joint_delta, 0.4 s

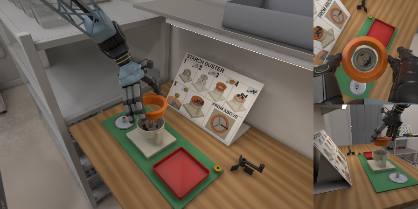R joints 12 26 30 112 123 -56 29, 698 -1 218, 22 -48 -85, -91 -41 -1, 124, tips 0 -77 176, 30 96 176, 0 70 179, -30 98 176. Torso joints 516. Camera 337 -498 686, 49 62 -61, 78 -62 0

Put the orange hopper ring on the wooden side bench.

R565480481515494546439485t500510502i500500500m500485501r500500500
